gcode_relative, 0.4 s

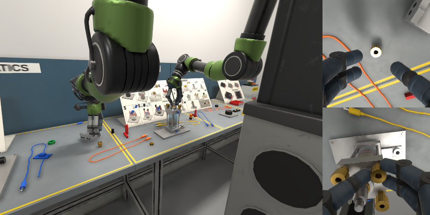R 485 -199 174, 0 0 -100, 0 -100 0, 10, tips 0 -14 145, 12 13 147, -12 13 147. L 510 222 87, 0 0 -100, 87 -49 0, 34, tips 0 26 145, 12 -25 147, -12 -25 147. Base. Camera -152 318 388, 79 -53 -29, -55 -83 3

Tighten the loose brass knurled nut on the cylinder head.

T1 G91 G1 X1.0 Y0.3 Z-0.4 A-0.1 B0.1 C-13.2 S0.0
T1 M100 (thumb) 0.0 5.9 -3.0
T1 M100 (index) 0.0 -4.3 -1.8
T1 M100 (middle) 0.0 -3.8 -1.7
T2 G91 G1 X0.0 Y0.0 Z0.0 A0.0 B0.0 C0.0 S33.8
